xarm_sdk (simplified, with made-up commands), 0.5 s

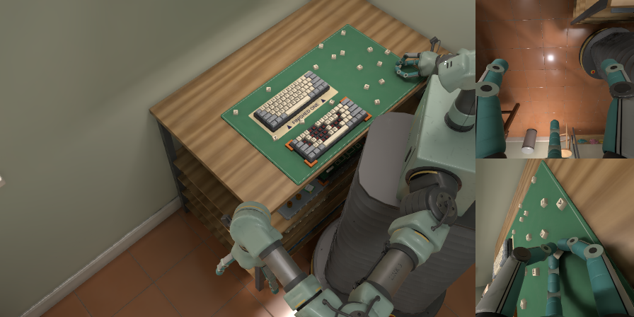R 155 -569 30, 84 -20 -51, -50 12 -86, 8, tips 0 -5 145, 13 6 146, -15 6 146. L 402 433 245, 0 0 -100, 0 -100 0, 142, tips 0 82 147, 71 -41 147, -71 -41 147. Base. Camera 257 825 1386, 21 -50 -84, -94 -34 -4
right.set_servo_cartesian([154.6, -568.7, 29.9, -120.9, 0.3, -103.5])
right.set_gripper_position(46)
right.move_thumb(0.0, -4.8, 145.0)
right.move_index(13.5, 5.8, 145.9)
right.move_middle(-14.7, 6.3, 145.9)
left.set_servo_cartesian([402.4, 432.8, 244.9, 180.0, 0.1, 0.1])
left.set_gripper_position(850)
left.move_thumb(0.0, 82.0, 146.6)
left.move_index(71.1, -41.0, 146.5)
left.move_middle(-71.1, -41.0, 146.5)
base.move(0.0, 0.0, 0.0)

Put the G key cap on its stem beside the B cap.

right.set_servo_cartesian([152.9, -569.4, 29.4, -117.2, -0.1, -103.6])
right.set_gripper_position(0)
right.move_thumb(0.0, -3.1, 143.8)
right.move_index(5.6, 4.6, 142.5)
right.move_middle(-6.7, 5.2, 142.9)
left.set_servo_cartesian([402.6, 432.8, 244.9, 179.9, 0.1, 0.1])
base.move(0.2, 0.0, 0.0)
